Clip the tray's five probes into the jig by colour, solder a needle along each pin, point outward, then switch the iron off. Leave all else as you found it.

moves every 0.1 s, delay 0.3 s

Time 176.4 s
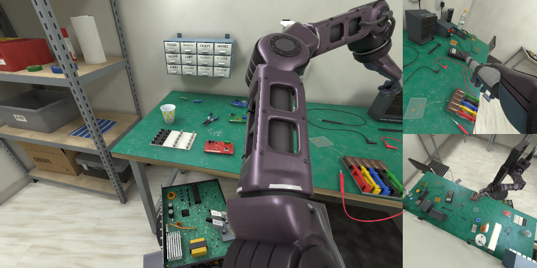C535 R613545373507597522596500471000t554580567i520568588m504571593r489566589l473557577e529522341 E446536

R504492519506494492500e502505502
R504489521506492491500e503507502
R504487522506491490500e504508502
R503484524506490489500e504509502
R501482526506488487500e505510503
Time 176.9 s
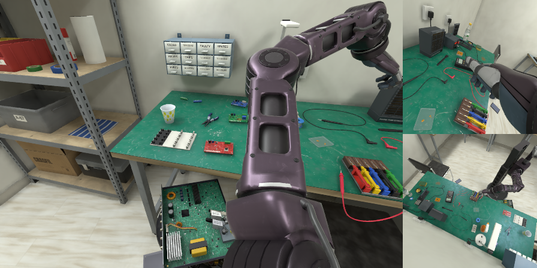C535 R615541381515593532598491480000t554580567i520568588m504571593r489566589l473557577e529529344 E446536

R499479527506487486500e506511502
R497476529506486484500e509511502
R493474531505484482500e508514501
R488473533504482481500e512513501
R482472535503481480500e513513500
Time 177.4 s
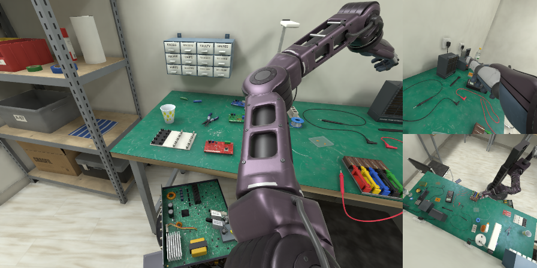C535 R616531393527585546596471498000t554580567i520568588m504571593r489566589l473557577e531538346 E446536

R477473536503480479500e514515499
R471475537502478478500e515515498
R464477537500477477500e516514497
R458481537499476477500e518512496
R453486537498475477500e519510495
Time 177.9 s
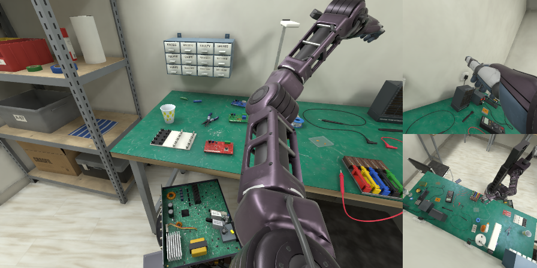C535 R610518407536572559579443521000t554580567i520568588m504571593r489566589l473557577e535546347 E446536

R446491537497473478500e519507494
R435491535500474488500e515501495
R431488528504478503500e508495497
R431486522506481515500e503491499
R435487517504484521500e503489497
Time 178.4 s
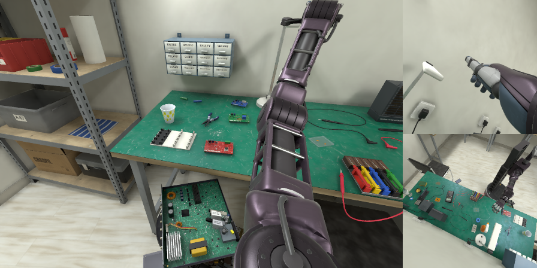C535 R584508426533558574530419550000t554580567i520568588m504571593r489566589l473557577e542552345 E446536

R439491514502485522500e505489497
R443497511499486522500e506490497
R446501510497487522500e506491497
R450506509495489522500e507492497
R454510508493491522500e509492496
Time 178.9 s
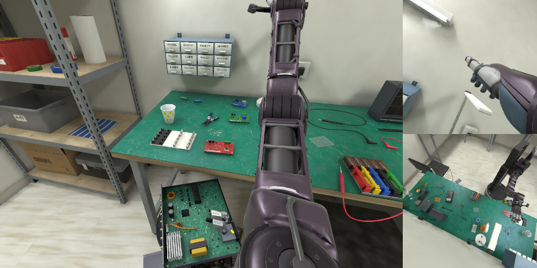C535 R549502435495557582535424555000t554580567i520568588m504571593r489566589l473557577e540547346 E446536

R458514507491493522500e510494495
R464517506489495521500e511493495
R468520506488497520500e511494495
R473522505488498519500e513495495
R477525505487500518500e513496495
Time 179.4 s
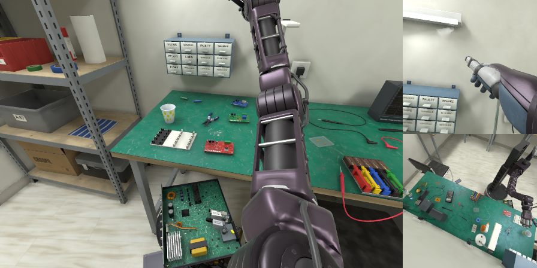C535 R526505436464557574549444567000t554580567i520568588m504571593r489566589l473557577e539544346 E446536

R481526505486502517500e512496495
R484527506486503516500e511497495
R488528506486504516500e512498495
R492527505487506515500e514499495
R495527505487507514500e515500494
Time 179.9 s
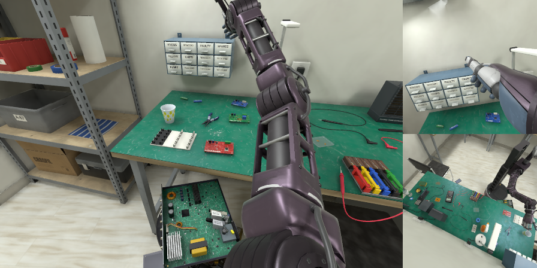C535 R512518436443556560562482576000t554580567i520568588m504571593r489566589l473557577e539540345 E446536

R497527505487507513500e514499495
R499526505488507512500e514499496
R500524504489508510500e515500495
R502523504490508509500e515501496
R502521504490507508500e514501495
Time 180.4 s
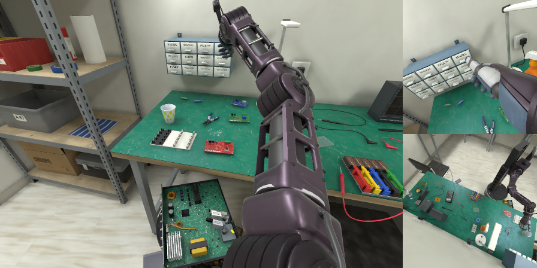C535 R509531437435552555571516568000t554580567i520568588m504571593r489566589l473557577e540539344 E446536

R503519504491507507500e515501494
R503518504492507506500e515501495
R503516504494506506500e517502495
R503513505495505505500e516502495
R502510505496504503500e515502495
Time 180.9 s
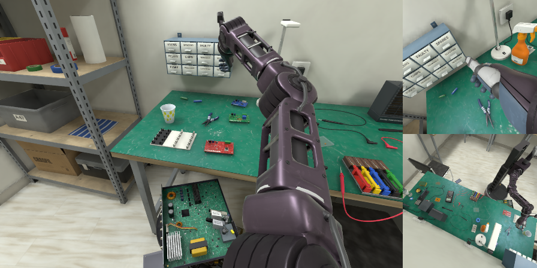C535 R510541436435551556576537554000t554580567i520568588m504571593r489566589l473557577e540538344 E446536

R501508505496503502500e514502495
R500506505
hold
hold
hold
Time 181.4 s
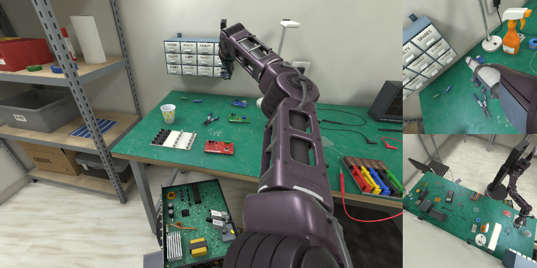C535 R512546436436551558577546545000t554580567i520568588m504571593r489566589l473557577e541538344 E446536

hold
hold
R499502505
R499502504
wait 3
R498501506
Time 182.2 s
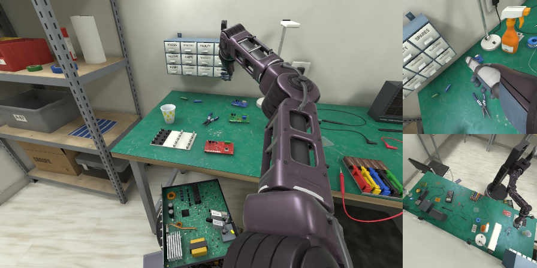C535 R512546435436551558577546545000t554580567i520568588m504571593r489566589l473557577e541539344 E446536

R498496506e514497495
R499489505e515489495
R499481505e514482495
R499476505e512479495
R499477506e512480496
R499480506e514481496
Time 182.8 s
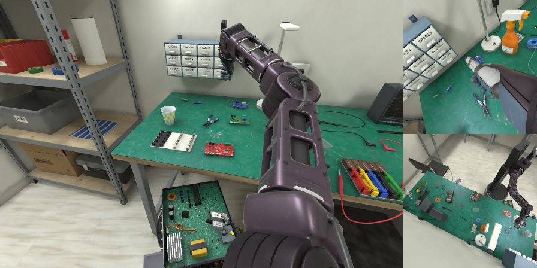C535 R512546435436551558577546545000t554580567i520568588m504571593r489566589l473557577e541539344 E446536

R499481506e515481495
R499483506e515483495
R499485506e515486495
R499486507e516487496
R499483507e516484495
